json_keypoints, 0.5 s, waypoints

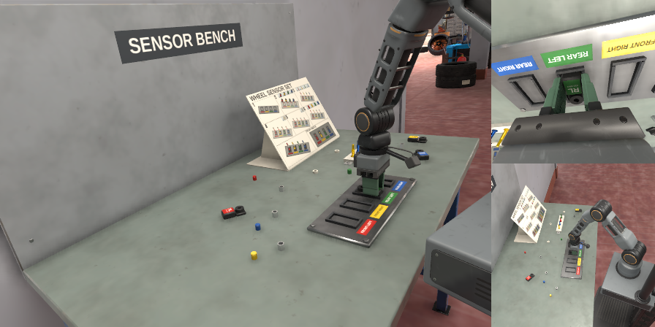R 468 -85 31, 0 0 -100, -28 96 0, 29. Base. Camera -29 601 435, 80 -49 -34, -55 -82 -13
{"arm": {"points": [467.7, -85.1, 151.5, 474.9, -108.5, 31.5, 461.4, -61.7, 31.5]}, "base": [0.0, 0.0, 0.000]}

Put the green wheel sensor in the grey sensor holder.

{"arm": {"points": [467.7, -84.9, 151.3, 476.2, -113.2, 31.3, 460.0, -56.8, 31.2]}}
